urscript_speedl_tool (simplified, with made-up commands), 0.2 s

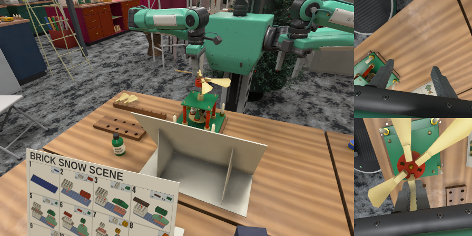R 73 328 815, 1 100 4, -41 4 -91, 11. L 412 294 723, 0 100 0, 36 0 -93, 70. Base. Camera 606, -2 57 82, 100 3 0

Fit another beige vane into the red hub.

right: speedl(in_tool([-0.003, 0.003, 0.031, 0.00, 0.00, 0.00]), a=5)
right: rq_move(255)
left: speedl(in_tool([0.000, 0.000, 0.000, 0.00, 0.00, 0.00]), a=5)
left: rq_move(92)
set_base([0.000, 0.000, 0.00])
